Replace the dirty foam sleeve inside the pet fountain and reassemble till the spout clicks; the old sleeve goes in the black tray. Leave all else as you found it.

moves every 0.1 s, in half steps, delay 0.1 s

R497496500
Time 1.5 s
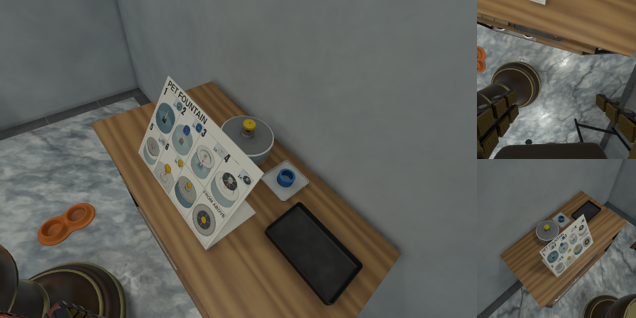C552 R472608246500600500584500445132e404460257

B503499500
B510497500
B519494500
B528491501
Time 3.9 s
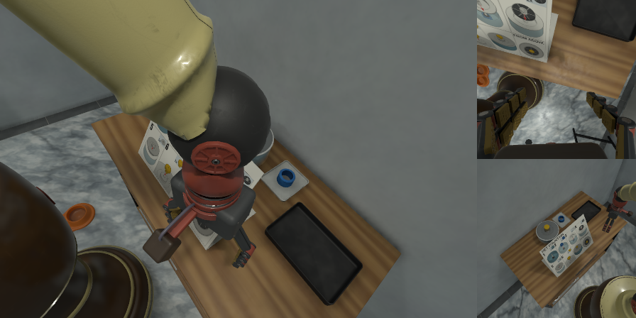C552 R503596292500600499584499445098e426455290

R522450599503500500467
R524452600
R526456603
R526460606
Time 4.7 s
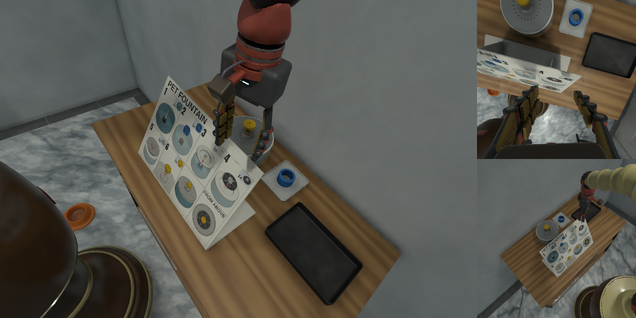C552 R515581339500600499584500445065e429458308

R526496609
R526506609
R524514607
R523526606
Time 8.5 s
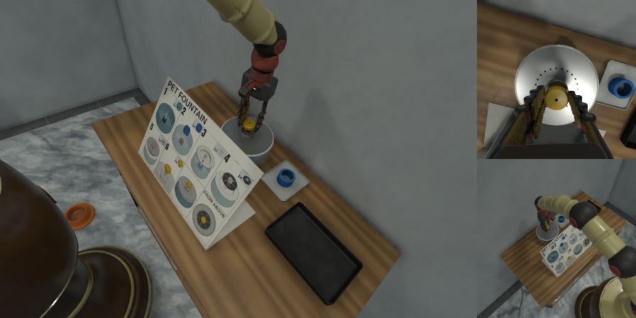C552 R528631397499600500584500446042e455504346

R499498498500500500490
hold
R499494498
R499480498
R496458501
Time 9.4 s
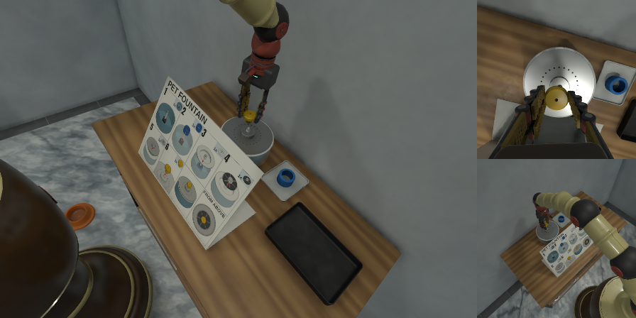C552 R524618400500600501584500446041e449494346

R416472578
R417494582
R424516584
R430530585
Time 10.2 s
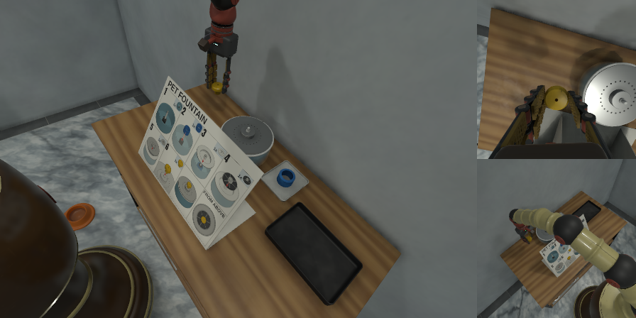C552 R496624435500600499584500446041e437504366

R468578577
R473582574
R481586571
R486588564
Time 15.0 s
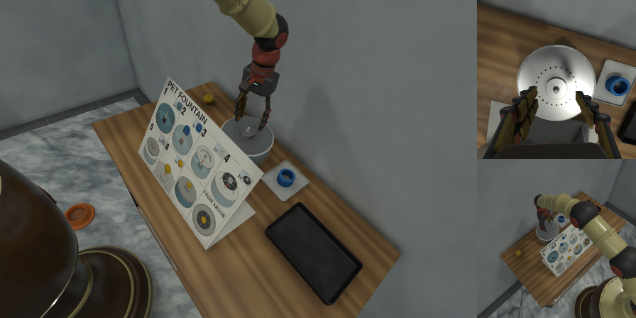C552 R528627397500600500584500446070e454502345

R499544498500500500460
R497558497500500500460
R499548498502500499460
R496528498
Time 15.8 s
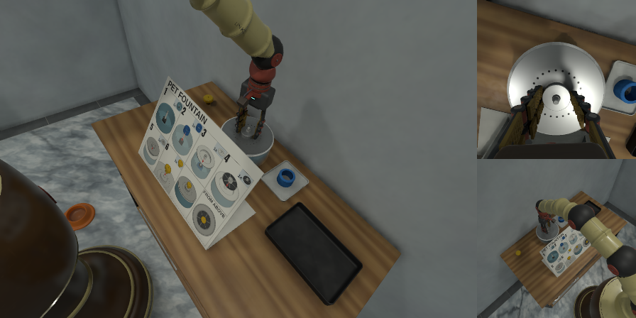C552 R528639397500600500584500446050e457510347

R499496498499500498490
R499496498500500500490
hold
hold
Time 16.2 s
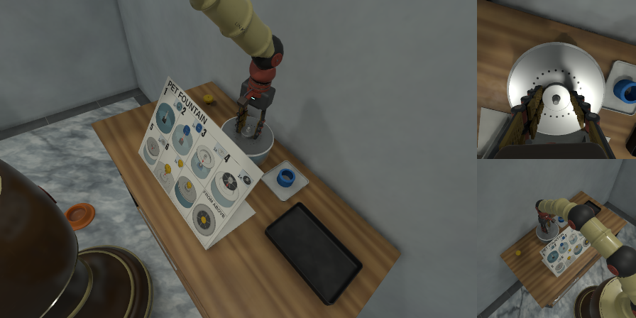C552 R528639397499600500584500446049e457510347

R499470498
R499442498
R497410503
R489400509
R477400532
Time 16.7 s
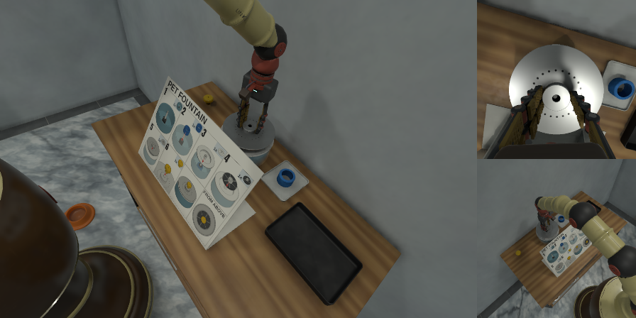C552 R528625397500600500584500446049e453501345

R462414558
R446442579
R434466586
R424488587500500500500
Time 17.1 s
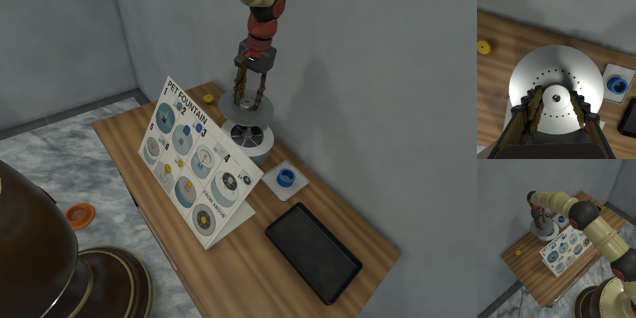C552 R518613412500600499584500446049e446496351

R420496582
R414504575
R409510568
R404514562
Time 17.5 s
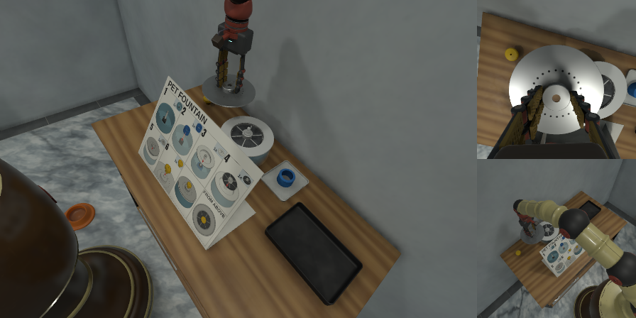C552 R501614428500600499584500445049e438495359

R401518556
R399518548
R394518539
R392520527
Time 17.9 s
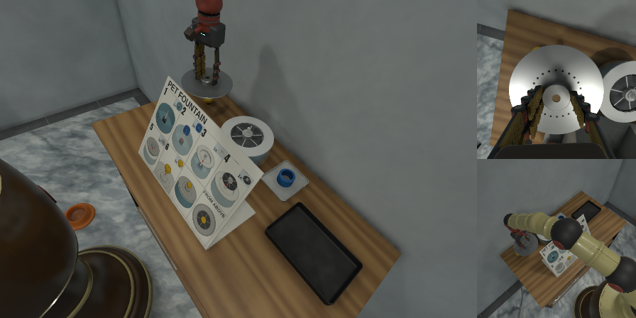C552 R483618438500600500584499445049e428494365

R389522517
R390522506
R390524493
R392524480
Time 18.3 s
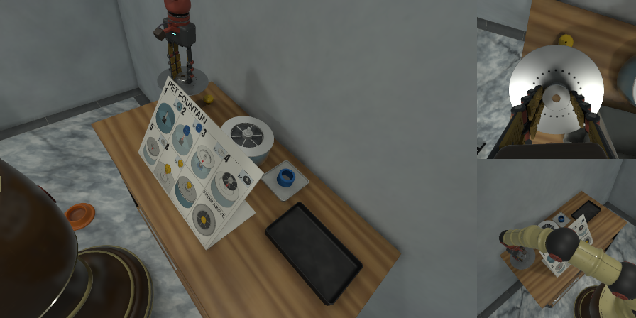C552 R460624442500600500584499446049e417490368

R393526469
R400528458
R405534449
R415540438
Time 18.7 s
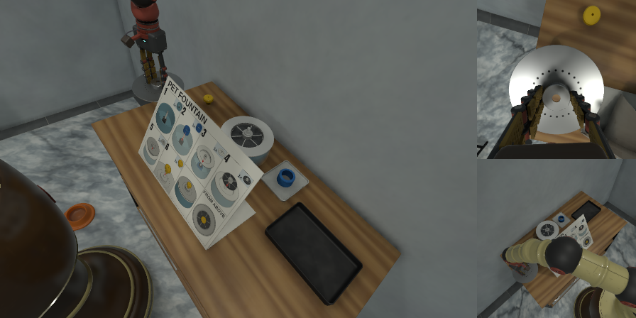C552 R436631434500600500584500445049e407486367

R421544430
R434552425
R446560423
R460570424
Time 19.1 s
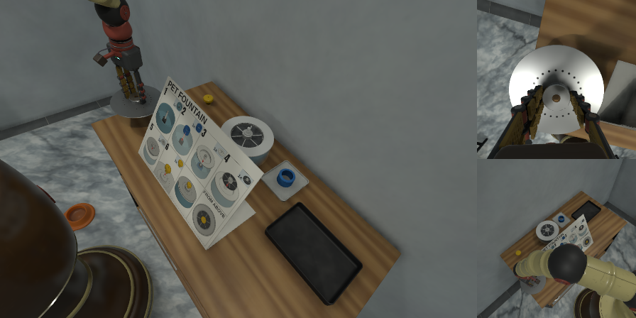C552 R423641422500600500584500446049e402485366

R474576431
R486572452
R495560473
R501540489
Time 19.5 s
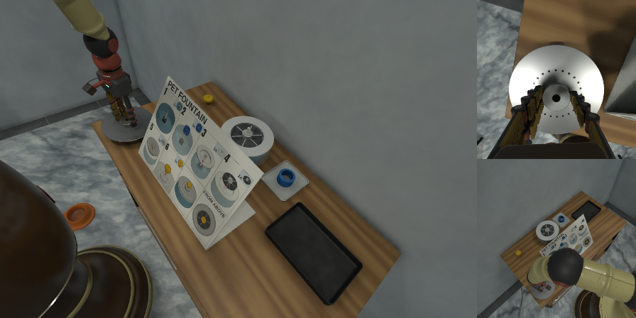C552 R418658410500600500584500445049e403493369

R501524494
R500508497
hold
Re503506519
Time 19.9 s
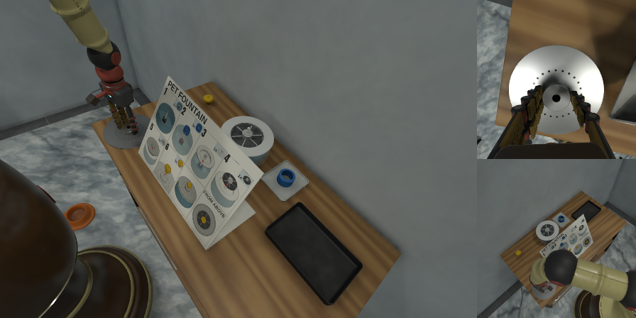C552 R418661410500600500584500445049e404496370

hold
hold
R500500497500500500521
hold
R500498497
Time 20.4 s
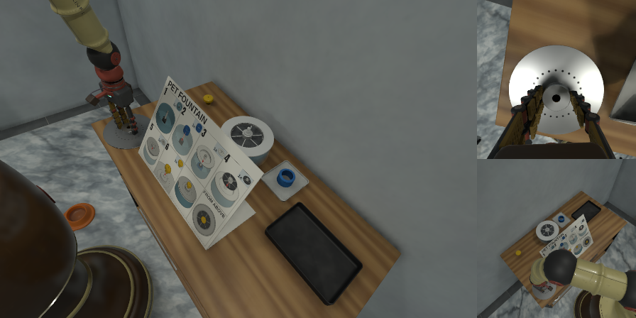C552 R418662409500600500584500445049e404496371

hold
R500494497
hold
hold
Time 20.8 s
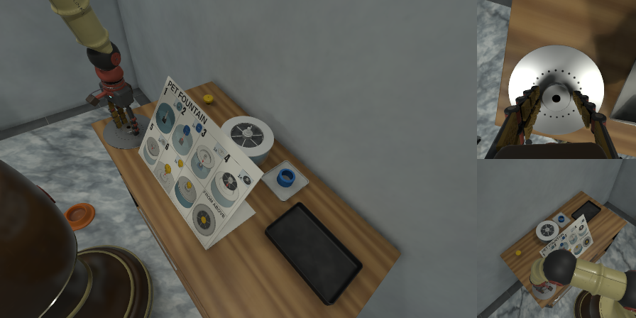C552 R418661409500600500584500445071e404495371

R502492499
R502476499
R503456500500500500486
R511430507
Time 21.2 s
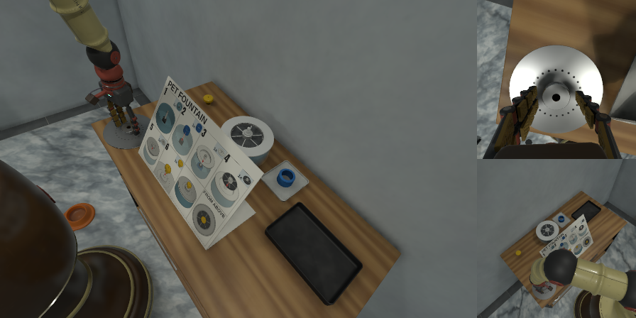C552 R418659410500600500584500446071e403492369

R523412515
R541406531
R555412540
R566420551
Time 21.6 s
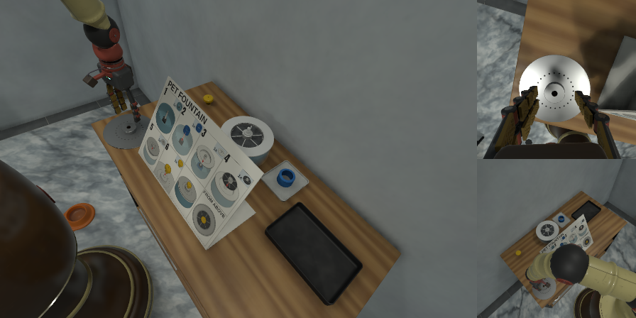C552 R426640415500600500584500446057e404482363

R575426552
R582434549
R587436542
R592440530
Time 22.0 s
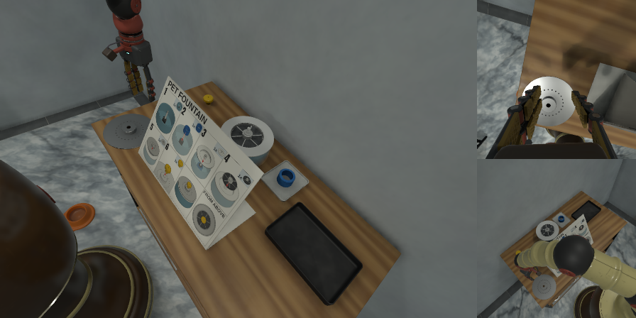C552 R442626426499600500584500446057e410480361

R598444517
R602450501
R605458485
R606464471
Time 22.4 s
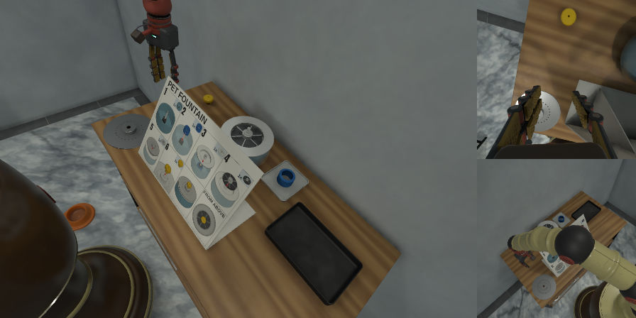C552 R460617428499600500584500446057e419480358

R606470461
R603476455
R604480453
R601488447
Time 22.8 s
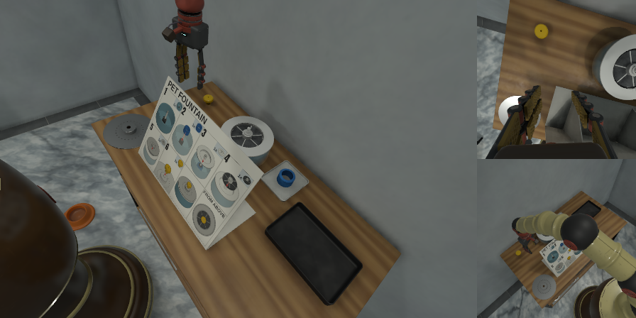C552 R485612419499600500584501446057e429482353

R601492447
R601500447
R601508447
R599514446
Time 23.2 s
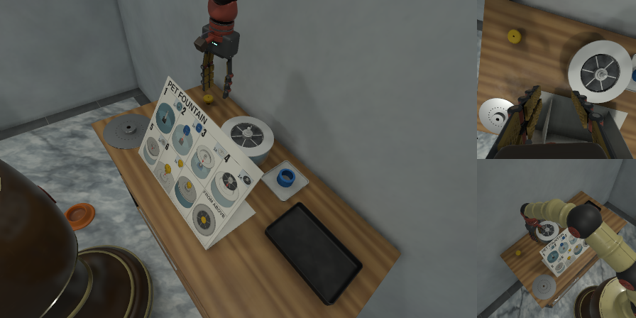C552 R506612408499600500584501446057e440487348

R595522449
R587540454
R573554460
R546558474
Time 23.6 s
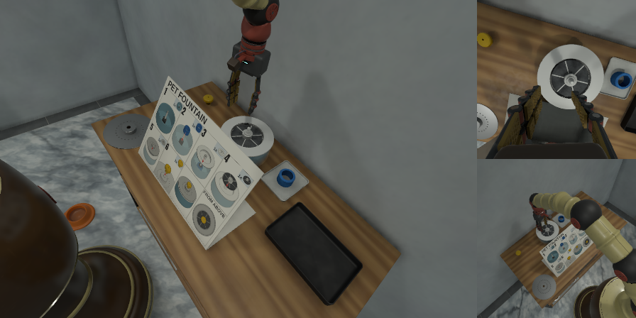C552 R525620398499600500584501446057e451497345

R522548489
R503528497
hold
hold
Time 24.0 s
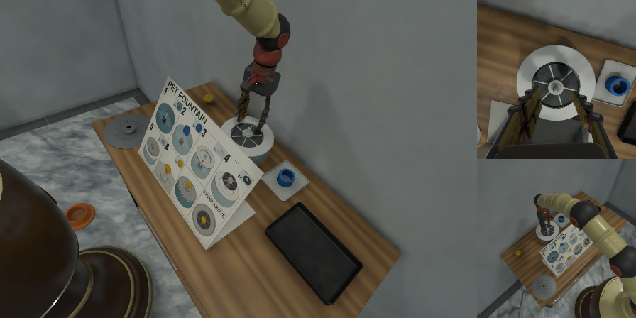C552 R528627397499600499584500446057e454502345

hold
hold
R497514500
R497532500
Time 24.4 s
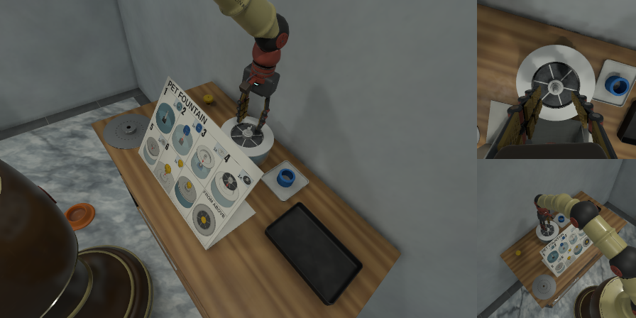C552 R528628397500600500584500445057e454503345

R494548499
R497550500502500499460
R497544500502500499460
R496534498500500500460
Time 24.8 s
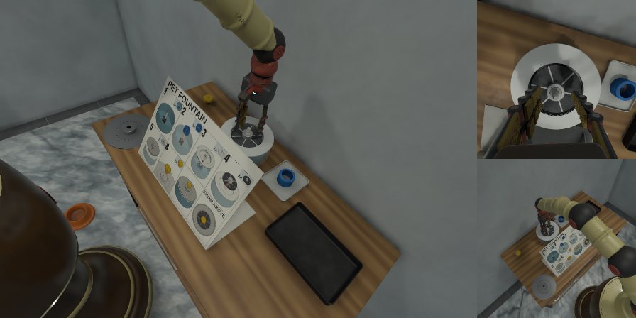C552 R528639397500600500584500445057e457510347

R496516498
R496504498
R497496500500500497460
R497496500502500499460
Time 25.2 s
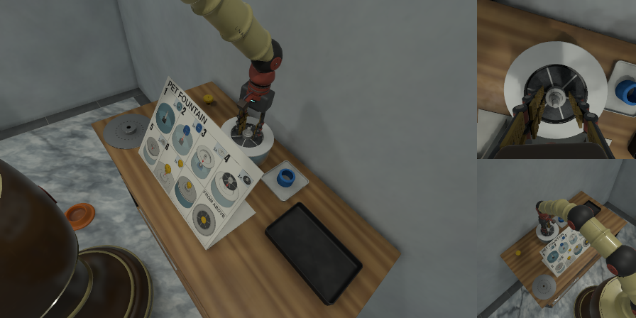C552 R528641397500600500584500446038e457511347

R497496500500500500464
hold
hold
hold
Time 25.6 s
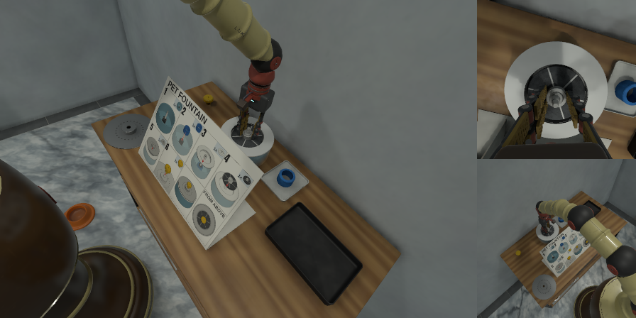C552 R528641397500600500584500446035e457511347

hold
hold
R496496498
R496494498
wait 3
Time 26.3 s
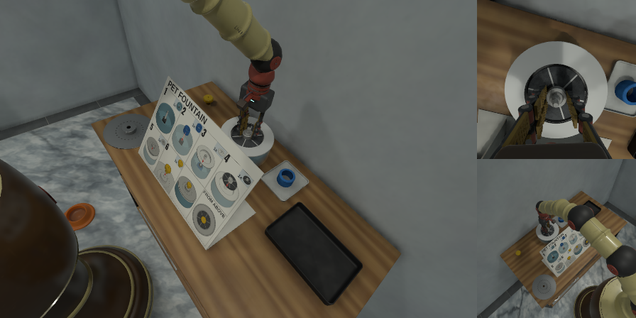C552 R528641397500600500584500446035e457511347

R499472498
R496446498
R497418500
R493410501
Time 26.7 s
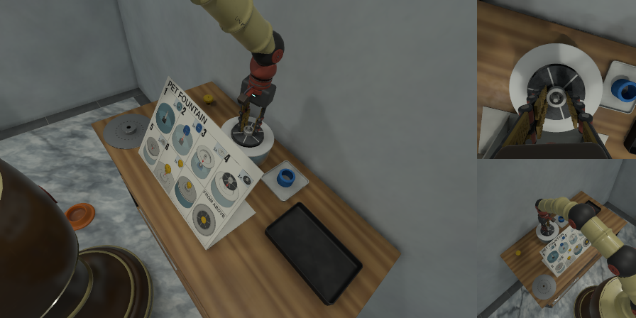C552 R528630397500600500584500446035e455505346

R483406520
R469414541
R453434565
R442458580
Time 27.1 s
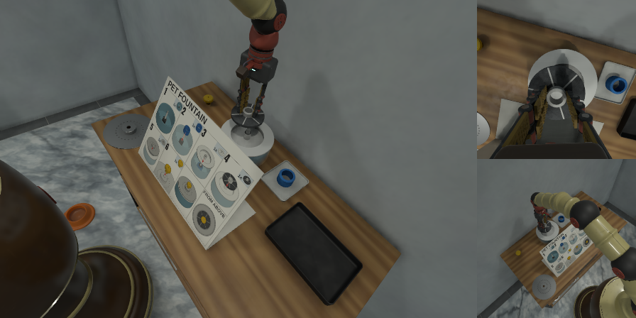C552 R521615406500600500584500445035e449496347

R433486585
R434506586
R439528583
R445546577
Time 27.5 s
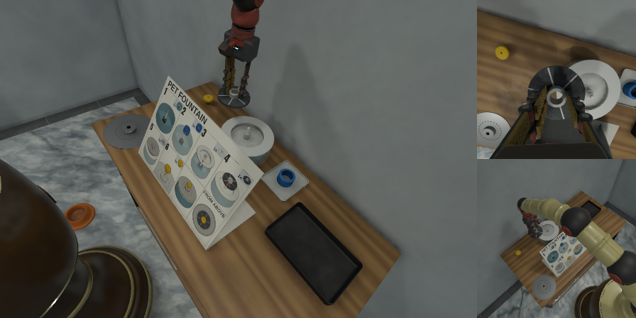C552 R509618424500600499584499445035e443499357

R454566567
R467580557
R481592539
R495600525
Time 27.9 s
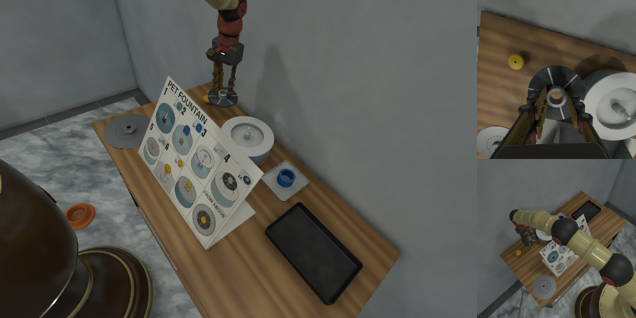C552 R503636435500600499584500445035e442512366

R511602507
R520598493
R521580488
R512560490
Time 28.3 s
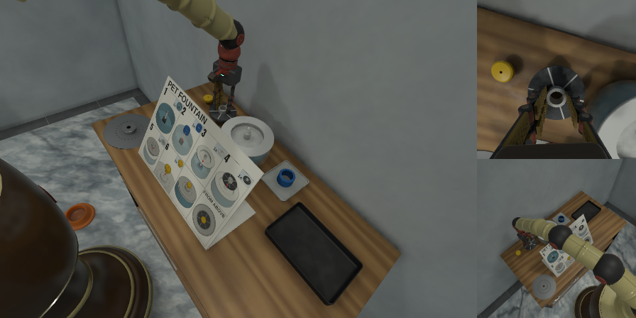C552 R506654435499600499584500446035e446529369

R505538493
R501524494
R500508497
hold
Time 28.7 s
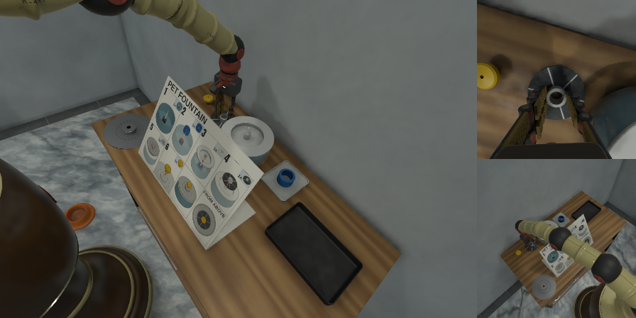C552 R507660435500600500584500446035e447534369

R497500497
hold
R497500497500500500521
R497498497
hold
R497496497
hold
R497494497
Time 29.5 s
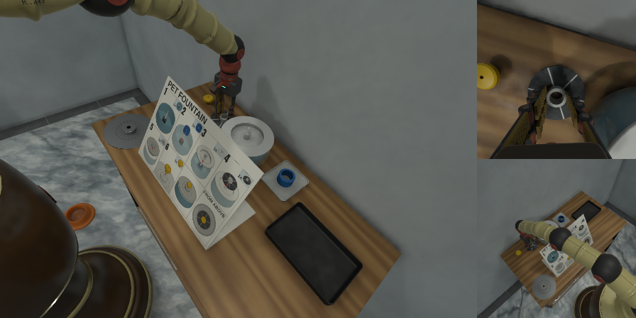C552 R507660435500600500584500446036e447534369

hold
hold
R497492497
R499476498
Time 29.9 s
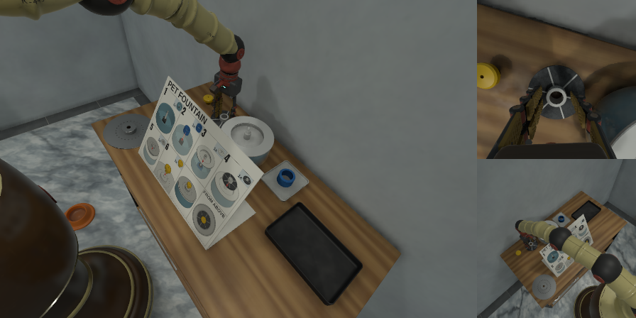C552 R507659435500600500584500446056e446533369

R496456498502500499488
R490426501
R482406497
R488392486
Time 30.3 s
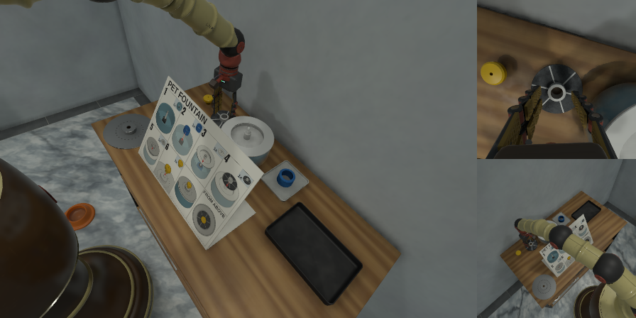C552 R506650435500600501584500446056e444521367

R499392467
R516398447
R529408434
R541422421
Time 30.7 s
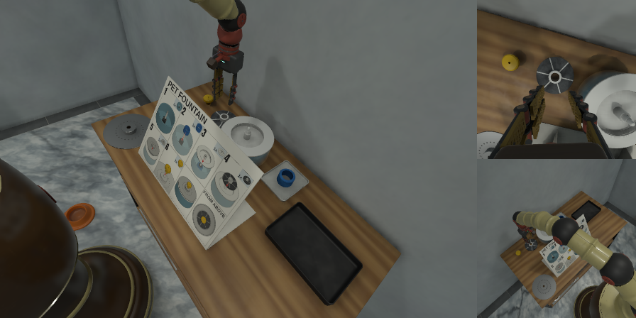C552 R508627426501600501584500446044e443504360

R549436415
R556456411
R561476410
R560506413
